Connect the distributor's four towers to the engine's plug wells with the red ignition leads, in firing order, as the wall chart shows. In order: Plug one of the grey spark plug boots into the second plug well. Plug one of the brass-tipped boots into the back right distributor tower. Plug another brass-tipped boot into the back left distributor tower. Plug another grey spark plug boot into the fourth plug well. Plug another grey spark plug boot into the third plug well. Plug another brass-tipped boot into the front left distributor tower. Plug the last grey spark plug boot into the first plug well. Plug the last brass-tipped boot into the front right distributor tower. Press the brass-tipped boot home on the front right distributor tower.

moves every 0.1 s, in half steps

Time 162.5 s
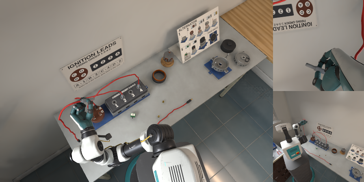C565 R445693329515448584421545542000t518535605i520556606m506545563r490543556l478542551e471778277

R501496497 B499500500
R498496497 B498500500
R498496497 B497500500
R498496497 B496500500
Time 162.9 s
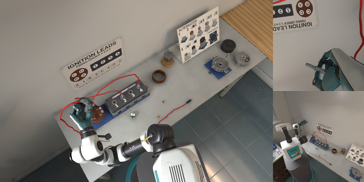C565 R445693329515448584421545542000t519535605i520556606m506545563r490543556l478542551e471778277

R495496496 B495500499
R491496494 B494500499
R489496493 B493501499
R487496494 B493501500
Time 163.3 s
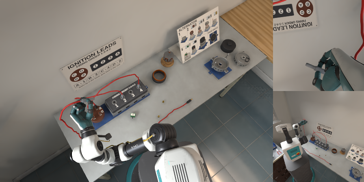C565 R445693329515448584421545542000t519535605i520556606m506545563r490543556l478542551e473777278

R486496492501498502500 B492500499
R483498492 B491500499
R482498495 B490500499
R482496495 B490501499
